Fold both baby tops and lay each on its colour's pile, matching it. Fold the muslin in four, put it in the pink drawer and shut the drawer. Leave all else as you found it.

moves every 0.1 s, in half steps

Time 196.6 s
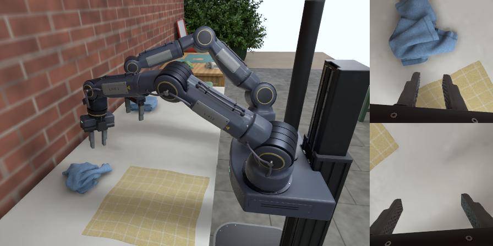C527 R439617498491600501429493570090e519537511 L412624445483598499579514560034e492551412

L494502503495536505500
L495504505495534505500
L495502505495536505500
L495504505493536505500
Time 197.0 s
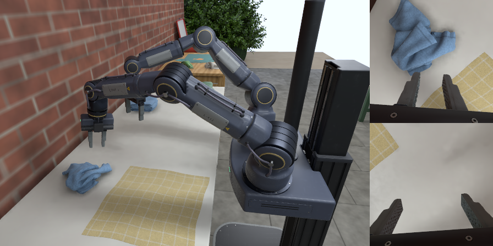C527 R439617498491600501429493570090e519537511 L411624447480598500590519540034e492551411

L494504503493536505500
L495504505495534505500
L495504505494534503500
L497504505494536503500
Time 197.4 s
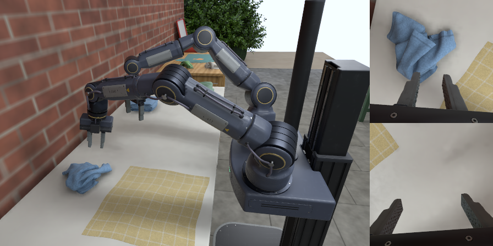C527 R439617498491600501429493570090e519537511 L409626448477597501597523511034e491552411

L497504505495536505500
L495504505495534505500
L495504507495534505500
L495504505493534505500
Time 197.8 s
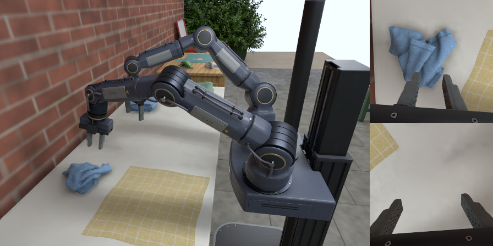C527 R439617498491600501429493570090e519537511 L408627449475597503596526488034e490553410

L494504503489534506500
L495504505489534506500
L497504507489534508500
L497504505487534508500
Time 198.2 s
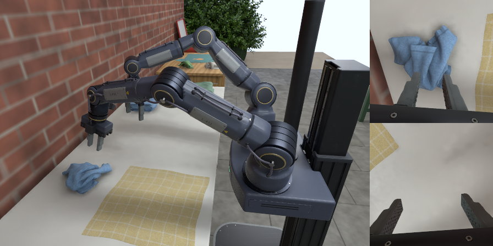C527 R439617498491600501429493570090e519537511 L406628450470595502587528459034e490554410

L496502503487534508500
L497504505489532506500
L497504505489532506500
L497506505487532506500
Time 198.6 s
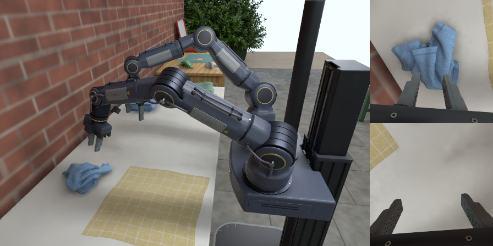C527 R439617498491600501429493570090e519537511 L405630451466594501573527437034e490554410

L497506505487534508500
L497506507489534508500
L497506505489532508500
L495508507487532506500
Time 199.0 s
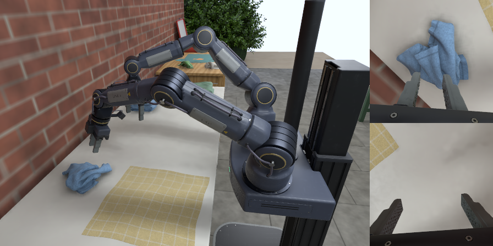C527 R439617498491600501429493570090e519537511 L404631453462593502556524421034e489555410

L495508507487532506500
L495510507489534508500
L495512505489534508500
L493512507489534506500
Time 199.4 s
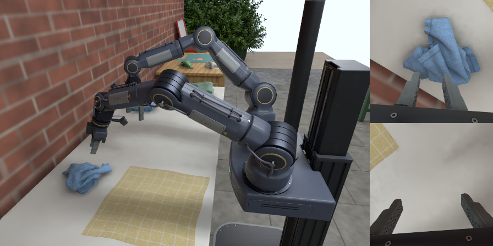C527 R439617498491600501429493570090e519537511 L402634454458591504530518406034e489556410

L493514509487534506500
L491516508487532508500
L491516508489532508500
L489518508489534508500
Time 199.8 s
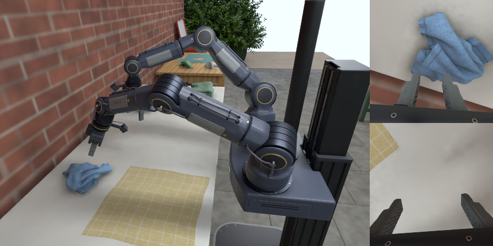C527 R439617498491600501429493570090e519537511 L399638456454589506505510401034e487559410

L487524508487532508500
L485534509489526508500
L481542507491522508500
L483536505493514505500
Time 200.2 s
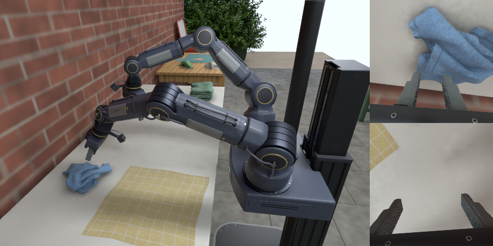C527 R439617498491600501429493570090e519537511 L396646458451587508486502401034e485565411

L489526504494510503500
L496512501
hold
L502500500500500502500
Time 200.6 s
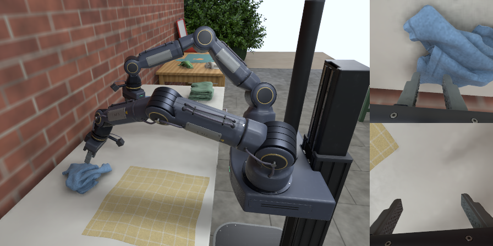C527 R439617498491600501429493570090e519537511 L394648458451587508483500401034e484569412

hold
hold
L500502500
L496508501
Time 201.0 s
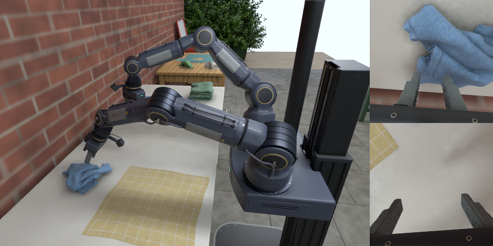C527 R439617498491600501429493570090e519537511 L394649459450586508483499401034e484569412

L494516499
L492518499
L492520501
L492520501
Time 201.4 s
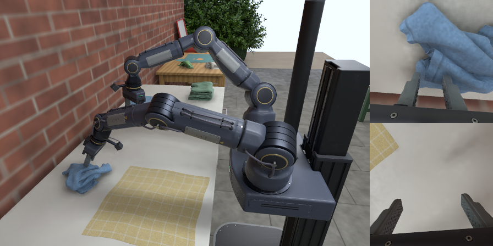C527 R439617498491600501429493570090e519537511 L392653459450586508483500401034e483574413

L492520499502500500500
L492516499
L496512499500500500500
L498506500
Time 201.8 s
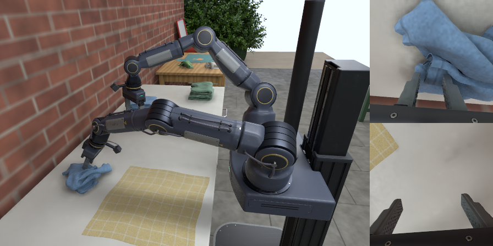C527 R439617498491600501429493570090e519537511 L390657459451587509483500401034e482579414

hold
L502500500
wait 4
L502496498
hold
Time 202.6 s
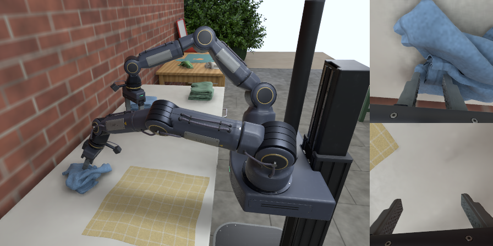C527 R439617498491600501429493570090e519537511 L390657459451587508483500401034e482580415

hold
hold
L504498497500500500492
L503498495
L501498494
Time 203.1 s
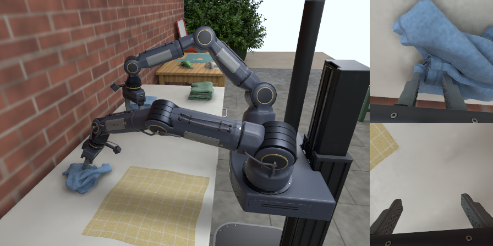C527 R439617498491600501429493570090e519537511 L389657458451587508483500401034e482580414

L501500492
L503500491
L503498493500500500492
L501498496
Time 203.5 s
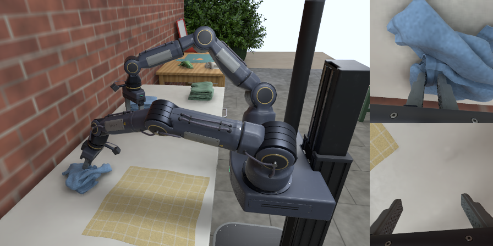C527 R439617498491600501429493570090e519537511 L389657457451587508483500401017e482579413

L501498496500500500492
hold
L504498497500500500496
L504498499
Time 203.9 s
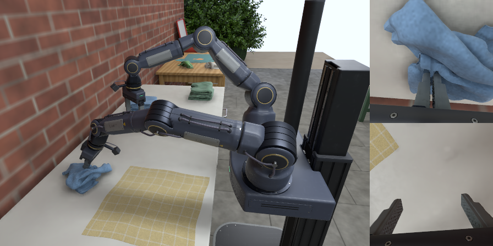C527 R439617498491600501429493570090e519537511 L389657456451587508483500401003e481579413

L502498500500500500497
hold
hold
hold
L506490499
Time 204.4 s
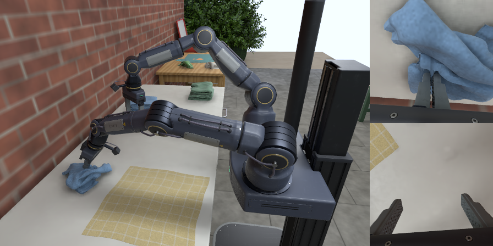C527 R439617498491600501429493570090e519537511 L389657457451587508483500401003e481580413

L508482499
L508474501500500498500
L510468500
L510466500500500498500
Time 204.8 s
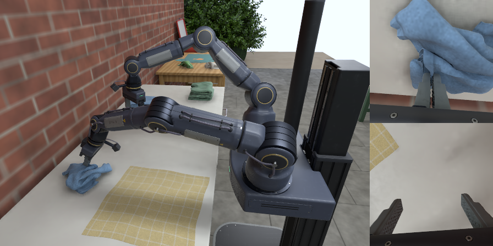C527 R439617498491600501429493570090e519537511 L390653457452587508483500401003e482576413

L510466498500500498500
L510470500
L510472500500500498500
L508480499
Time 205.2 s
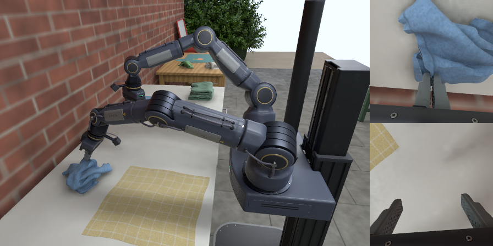C527 R439617498491600501429493570090e519537511 L392647457453588508483500401003e483571412

L506486499
L504492499
L502494500
hold
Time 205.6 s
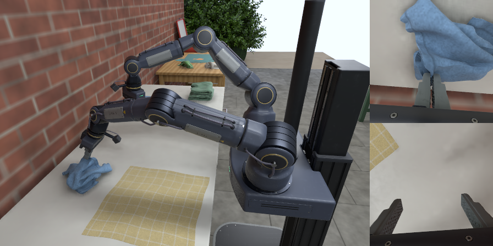C527 R439617498491600501429493570090e519537511 L392645457453588508483500401003e483570411

hold
R505492503496498501500 L504480499504494499500
R506486509492494503500 L504460499508488501500
R505480515489490504500 L506436499511484502500
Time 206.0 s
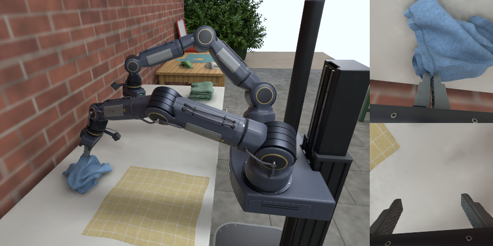C527 R439616499490600499428494569090e520537513 L392641457453588509487503401003e484567411

R505478517487488504500 L510426498513478502500
R505478519485486505500 L510418496514474502500
R507478517485486505500 L510420496514474502500
R505478517485486505500 L510420498517474503500
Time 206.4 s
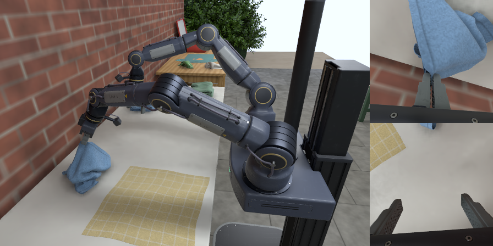C527 R440612503488598487422499562090e523536519 L394624457450586509504513401003e488557409

R505476519485486507500 L512424498517474503500
R507478517487488508500 L514430498519474503500
R505480515490490510500 L516432499519474505500
R505482515490492512500 L518436497519476505500
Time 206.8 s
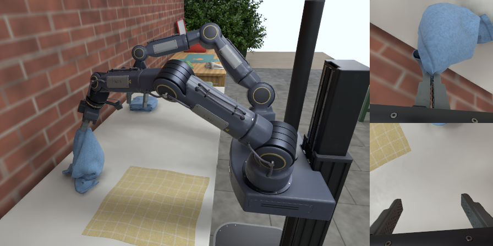C527 R440607507484596476416500555090e527536526 L396609457445583510523527406002e493548407

R504484513490492512500 L518440499519476503500
R504484513490492512500 L520440501521474504500
R504484511490490512500 L520442501521474504500
R506484513490490512500 L522442498521476504500
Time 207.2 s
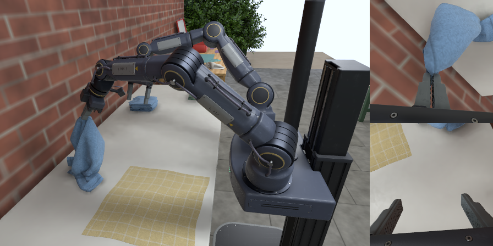C527 R441604510478592468413496549090e531535531 L400597457441580512538541417002e499539405

R504482513490492512500 L522442500519476503500
R504484513490492510500 L522442500519474503500
R504484513488490510500 L522442500521474504500
R504484513488492512500 L522442498521476504500
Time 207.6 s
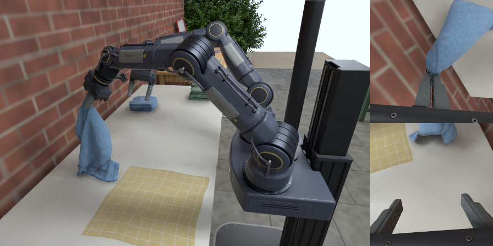C527 R441601512474588460411494544090e535536536 L404586457437577512550552430002e506532404

R506482513490492512500 L522440498521476502500
R506482513490492512500 L524440500521476502500
R504482513488494510500 L522442498523476502500
R504482513488494510500 L522440500523478502500
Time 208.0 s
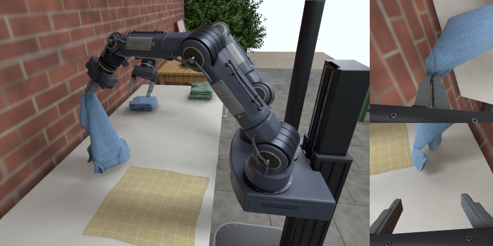C527 R442598516469582452409489540090e538537540 L408574457433573512559562449002e512527403

R504484513490494512500 L522440500523478502500
R504484513490494512500 L524440500523478502500
R504482513488494510500 L524442500523478502500
R504484511490494510500 L522448498521480502500
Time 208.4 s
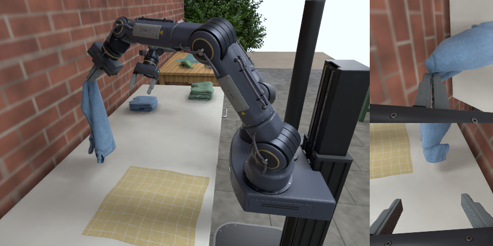C527 R443595519465575443408485537090e541538544 L413561458430570513564570470002e518523403

R504486510492496510500 L518454499519482503500
R503488508493496507500 L514464498514486502500
R503492504495496505500 L510476498508490501500
L506488497
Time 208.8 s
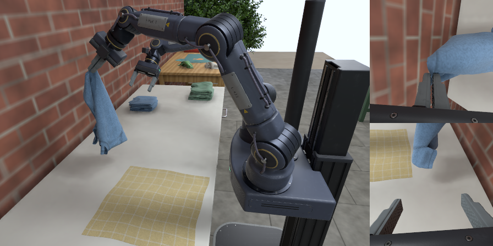C527 R443592521463569438408482535090e542540547 L416553458427567513566574487002e521521403

R504498497 L504494497
L504496497502500502500
hold
hold
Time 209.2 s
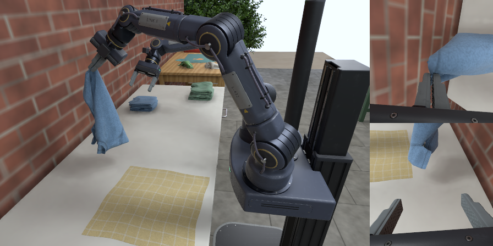C527 R443592521463568437408482534090e542540547 L416552458427567513566574489002e522521402

L502500498
hold
L501500496
R501498496 L501500496
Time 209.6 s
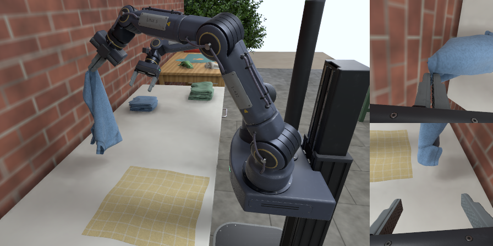C527 R443592522463568437408482534090e542540547 L416552458427567513566574489002e521521402

hold
R501498496
hold
hold
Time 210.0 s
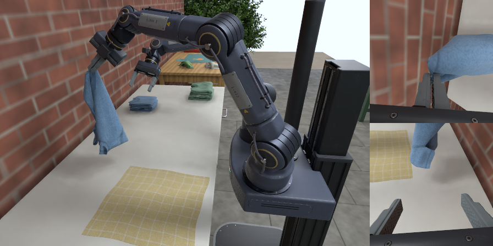C527 R443592521463568437408482534090e542540547 L416552458427567513566574489002e521521402

hold
hold
hold
hold
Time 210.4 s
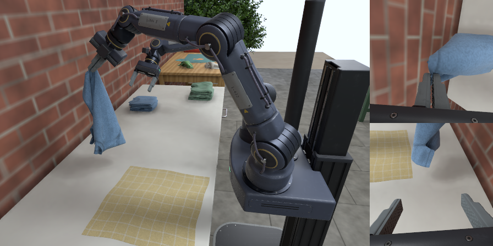C527 R443592521463568437408482534090e542540547 L416552458427567513566574489002e521521402

hold
hold
hold
hold
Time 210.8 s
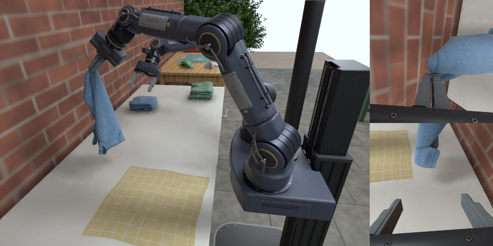C527 R443592521463568437408482534090e542540547 L416552458427567513566574489002e521521402

hold
hold
hold
hold
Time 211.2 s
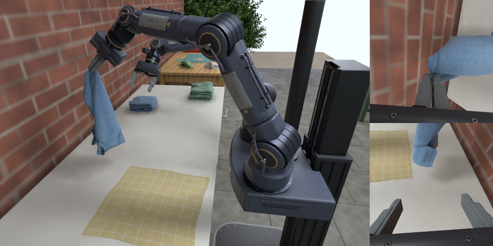C527 R443592521463568437408482534090e542540547 L416552458427567513566574489002e521521402

hold
hold
hold
hold
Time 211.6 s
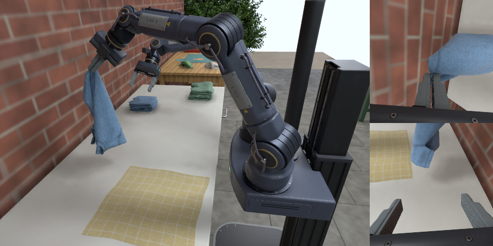C527 R443592521463568437408482534090e542540547 L416552458427567513566574489002e521521402

hold
hold
hold
hold
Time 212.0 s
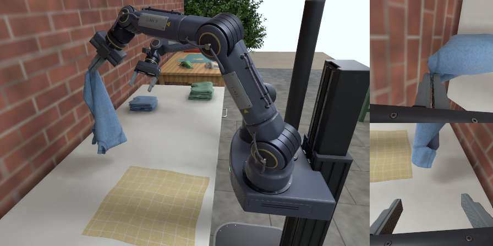C527 R443592521463568437408482534090e542540547 L416552458427567513566574489002e521521402

hold
hold
hold
hold
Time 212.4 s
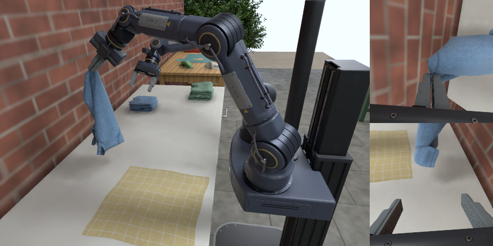C527 R443592521463568437408482534090e542540547 L416552458427567513566574489002e521521402

hold
hold
hold
hold
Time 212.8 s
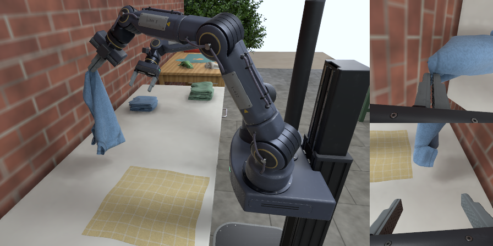C527 R443592521463568437408482534090e542540547 L416552458427567513566574489002e521521402

hold
hold
hold
hold
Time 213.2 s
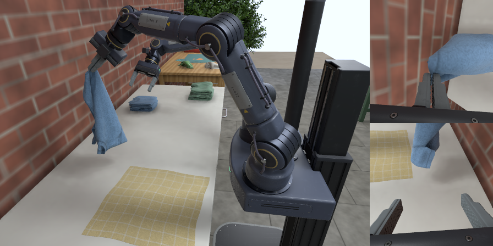C527 R443592521463568437408482534090e542540547 L416552458427567513566574489002e521521402

hold
hold
hold
hold
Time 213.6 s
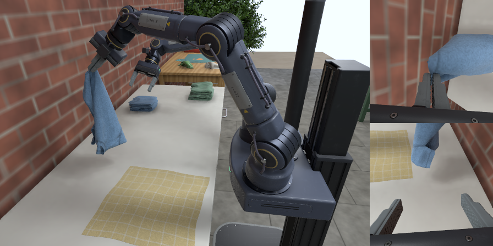C527 R443592521463568437408482534090e542540547 L416552458427567513566574489002e521521402

hold
hold
hold
hold
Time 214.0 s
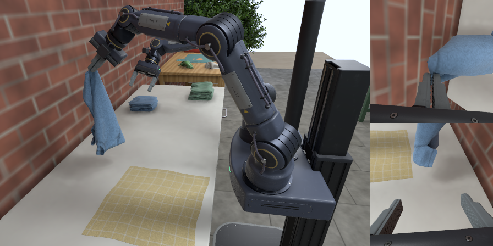C527 R443592521463568437408482534090e542540547 L416552458427567513566574489002e521521402

hold
hold
hold
hold
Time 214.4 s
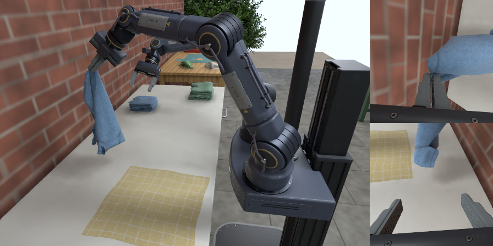C527 R443592521463568437408482534090e542540547 L416552458427567513566574489002e521521402

hold
hold
B500499500
B500492500
B500481500
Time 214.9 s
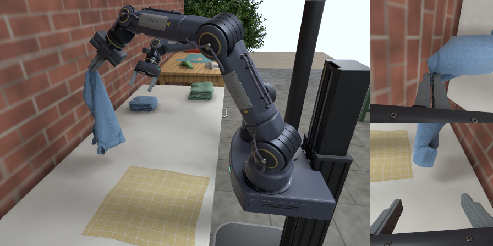C527 R443592522463568437408482534090e542540548 L416552458427567513566574489002e522521403

B500468500
B500457500
B500447500
B500440501
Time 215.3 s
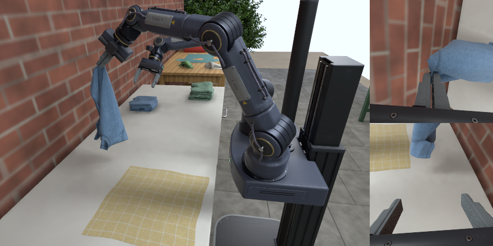C527 R446592539463568437408482534090e545540565 L419552475427567513566574489002e524521421

B500437501
B500434500
B500436500
B500438500
